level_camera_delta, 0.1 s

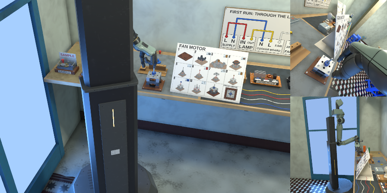R 33 1020 1754, 5 100 -1, 97 -5 -22, 27, tips 19 25 152, 21 90 153, 7 54 108, -13 49 79. Base. Camera 1183, 1 58 81, 100 -1 0

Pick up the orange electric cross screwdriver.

R500500500500500500579t501464497i507531497m501567543r500500499 B500500500
